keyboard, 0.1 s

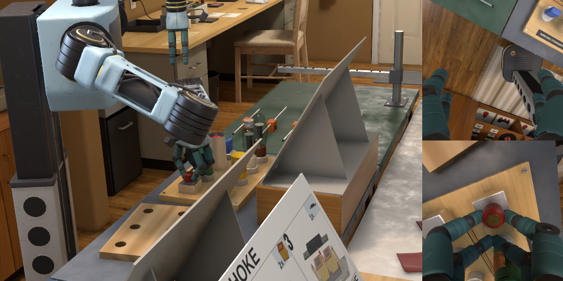R -78 691 1643, 0 100 3, -72 -2 69, 19, tips 19 -16 129, 19 19 130, -19 4 126, -19 -5 126. L -119 469 2029, 0 100 0, 2 0 -100, 112, tips 19 66 131, 19 -66 131, -19 -66 131, -19 66 131. Base. Camera 754, -2 34 94, 100 5 0

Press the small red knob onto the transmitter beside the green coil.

R> f1 x15 thumb 0 -7 6 index 0 9 12 middle 0 7 8 ring 0 -7 8
